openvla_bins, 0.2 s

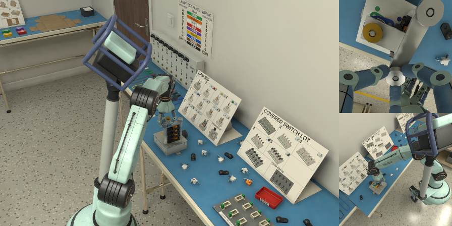R -22 55 1906, 0 84 55, 39 51 -77, 22, tips 0 -19 146, 16 9 146, -17 10 146. Base. Camera 1284, -1 -83 -55

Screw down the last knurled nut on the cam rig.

128 128 128 128 149 142 13 128 128 128 128 128 128 128 128 128 128 128 128
